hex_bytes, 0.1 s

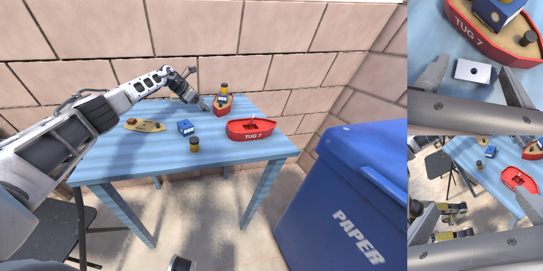R 303 -30 180, -75 60 27, 37 5 93, 110. L 2 289 590, 70 67 25, 33 0 -94, 73. Base. Head 15 39. Camera 314, 0 63 78, 100 0 0

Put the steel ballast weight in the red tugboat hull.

8008008008008008000007FA802806800800800B2D800800800800800
